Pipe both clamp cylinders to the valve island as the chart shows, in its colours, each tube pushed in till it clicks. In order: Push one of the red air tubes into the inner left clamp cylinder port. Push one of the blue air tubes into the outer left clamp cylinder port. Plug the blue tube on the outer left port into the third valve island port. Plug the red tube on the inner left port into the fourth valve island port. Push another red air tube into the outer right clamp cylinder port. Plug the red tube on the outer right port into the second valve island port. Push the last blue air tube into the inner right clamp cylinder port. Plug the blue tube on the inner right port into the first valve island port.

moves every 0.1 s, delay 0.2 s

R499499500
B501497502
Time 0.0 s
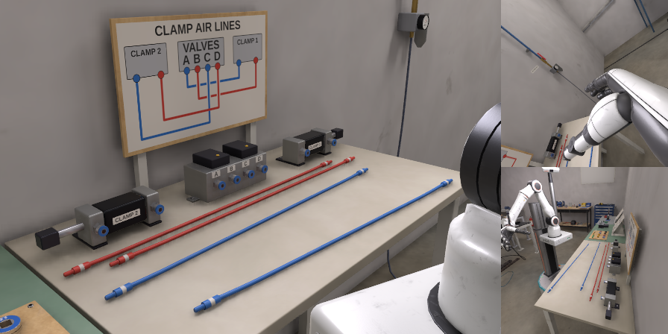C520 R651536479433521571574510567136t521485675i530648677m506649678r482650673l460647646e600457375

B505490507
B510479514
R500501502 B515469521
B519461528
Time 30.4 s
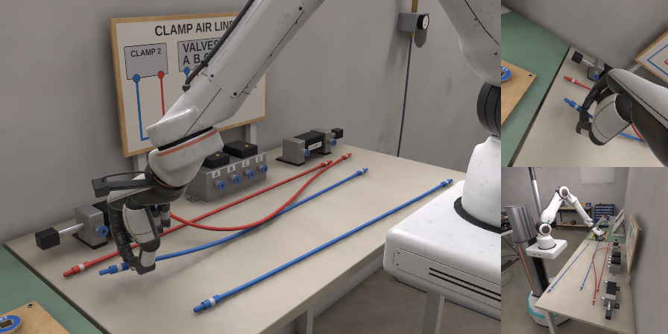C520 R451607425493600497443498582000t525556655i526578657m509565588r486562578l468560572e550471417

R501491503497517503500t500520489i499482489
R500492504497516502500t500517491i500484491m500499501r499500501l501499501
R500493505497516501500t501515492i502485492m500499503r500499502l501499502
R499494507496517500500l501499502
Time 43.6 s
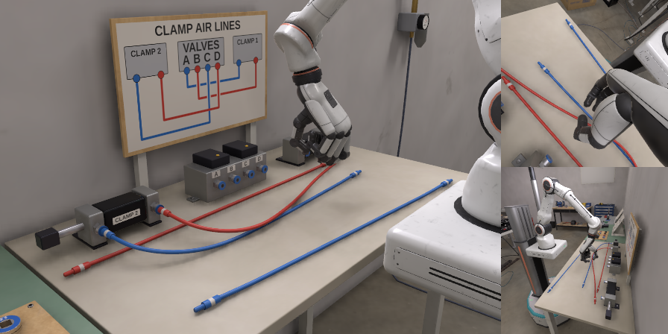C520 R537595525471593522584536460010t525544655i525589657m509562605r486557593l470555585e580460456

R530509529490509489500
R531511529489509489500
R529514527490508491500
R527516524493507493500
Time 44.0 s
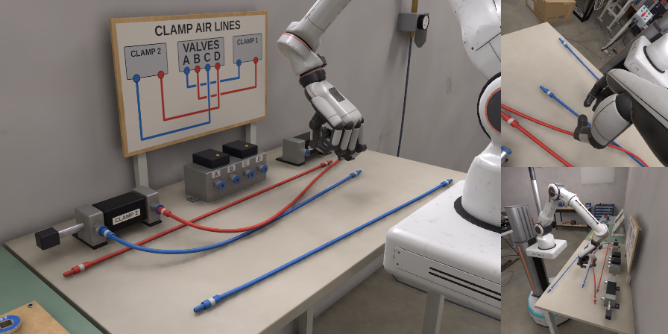C520 R551598537489599510581514443010t525544655i525589657m509562605r486557593l470555585e575470473

R523518519496505495500
R516518513498503497500
R511516508
R507512505
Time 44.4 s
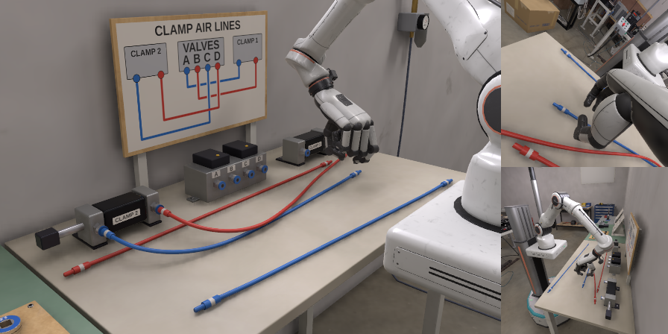C520 R563605546499600499576500435010t525544655i525589657m509562605r486557593l470555585e575483487

R503506502
hold
hold
hold
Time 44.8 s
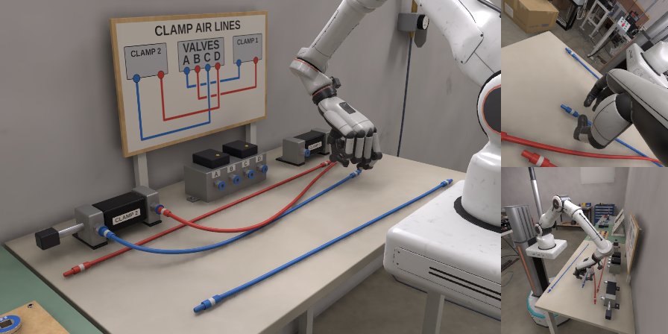C520 R565610549500600499575500434010t525544655i525589657m509562605r486557593l470555585e575487491

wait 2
R500499499
hold
R500499499
hold
R500499499
hold
R500504499
R499511499
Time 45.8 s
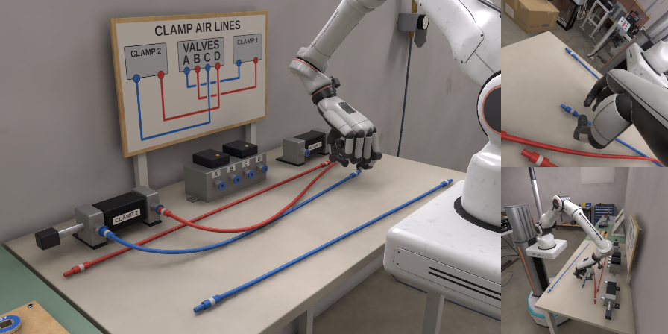C520 R565610548500600500575500434010t525544655i525589657m509562605r486557593l470555585e575487491

R499514499
R500513500
R500510500
R500507499
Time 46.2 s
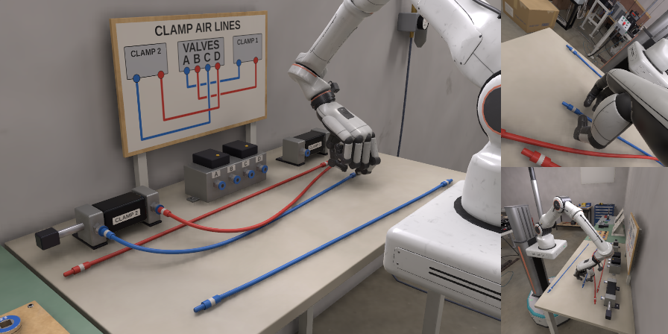C520 R565614548500600499575500434010t525544655i525589657m509562605r486557593l470555585e574489492

R501504499
R501501499
hold
hold
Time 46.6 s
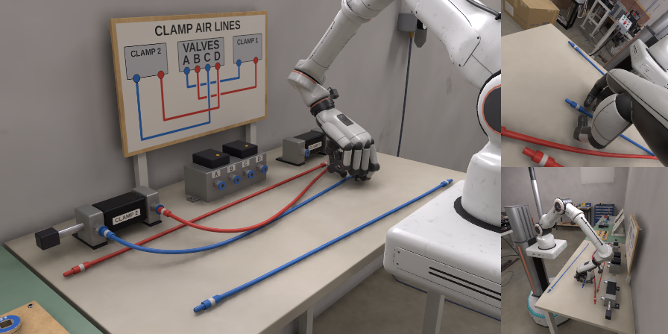C520 R564618548500600499575500434010t525544655i525589656m509562605r486557593l470555585e573491494

R500501499
R500502499i500500501
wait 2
Rt499505500i500496501
R500501499
Rt500504500i500496501
R500501500t500503500i500496501
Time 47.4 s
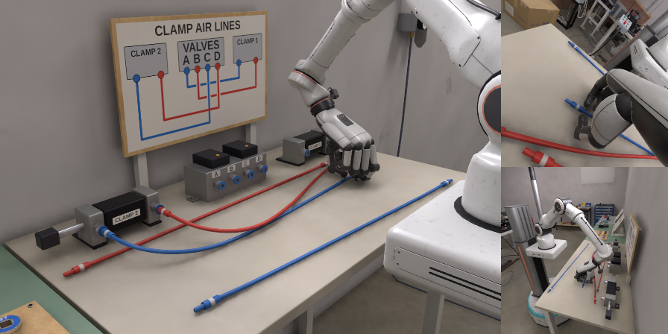C520 R565618548500600500575500434006t524547655i525587656m509562605r486557593l470555585e573491494

Ri500496501
Rt500503500i500496501
Rt500503500i500496501
Rt500504500i500496501
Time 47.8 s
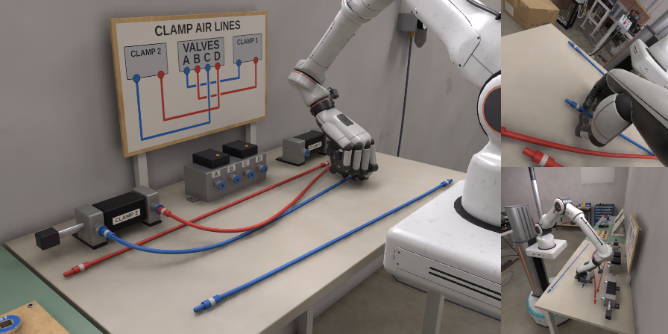C520 R564618548500600500575500434000t524551655i526583656m509562605r486557593l470555585e573491494

Rt500504500i500496501
Rt500504499i500500501
R500501499t501504497i501496498m499500500l500500499
R500501499500500500500t502513493i502487493m500500496r500500497l500501497
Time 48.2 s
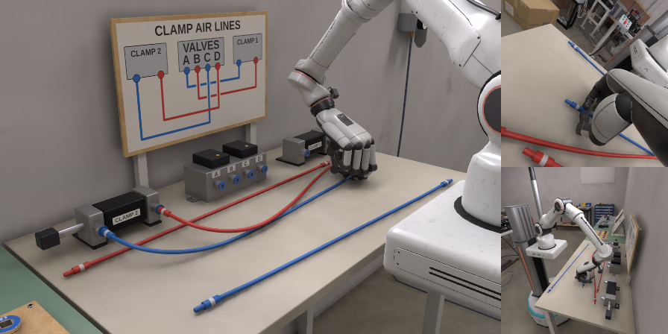C520 R565617548500600500575500434000t524554656i526580657m509562605r486557593l470555585e573491494

R501499499t503520488i504480488m500499495r500500496l501500496
R501496499t503521489i504480489m500500495r500500496l501501496
R501490500t502516492i503486493m500500495r500500496l501501496
R500485500501499500500t501511494i502490495m500500495r500500496l501501496
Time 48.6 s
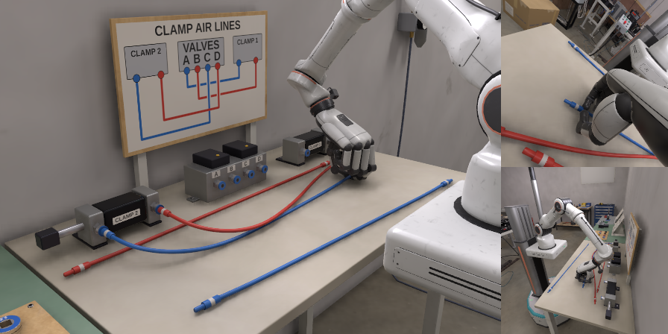C520 R564617548500600500575500434000t525556654i526577655m509561601r486557590l470556582e573491494

R499480498502496501500t501512494i501489495m500500496r500501496
R498477496504492501500t500510495i500491496m500500496r500501496l500501497
R496477494507489502500m500500496r500501496l500501497
R494480492509487503500t501513493i502488494m500500496r500501496l500501497
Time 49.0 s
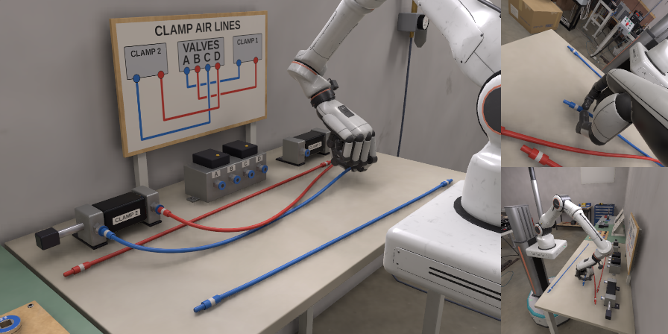C520 R564611548499600502578502438000t525556655i527577656m509561595r486558585l470557577e574487491

R493483490510486502500t502516492i503486492m500501497l500501497
R492486490510486501500t502518490i503484491m500501497r499502498
R491489490510486501500t502520489i502482489m500502498r499502498l500501499
R491490489510486501500t501522487i500480488l500501499
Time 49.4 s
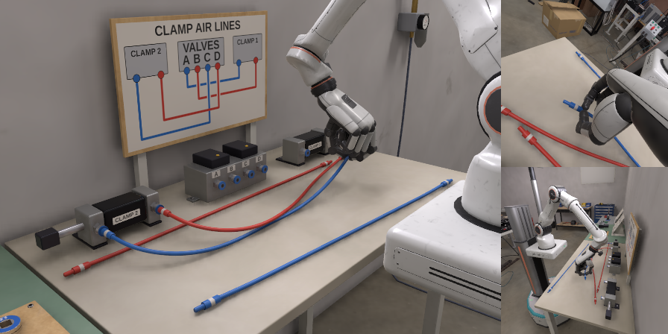C520 R561603546493599516589513456000t526556655i530576656m509562591r486559581l469559573e576474478

R490492488509486501500t502523487i501479487r500502499
R489493488509485500500t503523486
R488494487508485500500
R488495488507485499500
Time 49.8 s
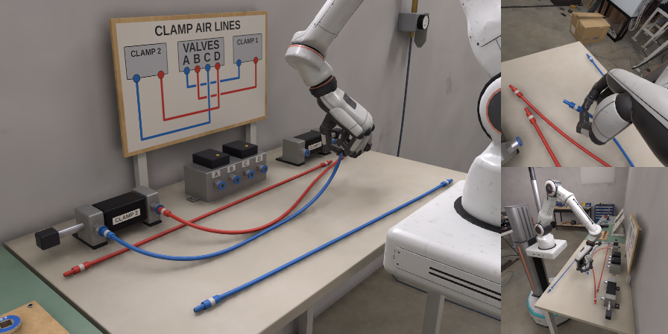C520 R556599542487595528596520479000t525556655i527575656m509564589r486561579l469560572e578465466

R488495488507484498500
R487495488505484497500
R487495488504484496500
R487496490503484496500
